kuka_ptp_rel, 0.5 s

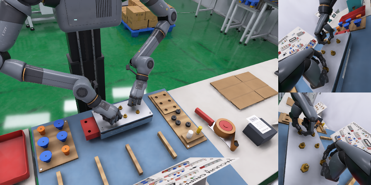R joints 13 45 -68 112 7 -37 37, 399 -23 89, 2 9 -100, 70 71 8, 1, tips 16 34 108, 25 57 110, 6 45 63, -14 43 56. L joints -7 58 -57 122 -3 -31 40, 338 119 88, 3 -7 -100, -77 63 -7, 0, tips 16 -35 108, 25 -58 109, 6 -45 63, -14 -43 57. Torso joints 859. Base. Camera 937 -230 821, -62 39 -68, 46 88 9

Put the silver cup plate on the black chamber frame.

R: PTP_REL {A1 -0.04, A2 0.02, A3 0.00, A4 0.08, A5 -0.07, A6 -0.04, A7 0.02}
R: GRIP(11.7)
R: SET_thumb({thumb_x 1.5, thumb_y -6.9, thumb_z -0.5})
R: SET_index({index_x 1.2, index_y 8.7, index_z -1.0})
R: SET_middle({middle_x 0.0, middle_y -1.0, middle_z 9.6})
R: SET_ring({ring_x 0.0, ring_y -2.1, ring_z 8.1})
L: PTP_REL {A1 -0.07, A2 0.03, A3 0.02, A4 0.06, A5 -0.06, A6 0.00, A7 0.02}
L: GRIP(15.4)
L: SET_thumb({thumb_x 1.1, thumb_y 8.5, thumb_z -0.7})
L: SET_index({index_x 1.3, index_y -6.8, index_z 0.0})
L: SET_middle({middle_x 0.0, middle_y 0.6, middle_z 9.1})
L: SET_ring({ring_x 0.1, ring_y 2.8, ring_z 8.7})
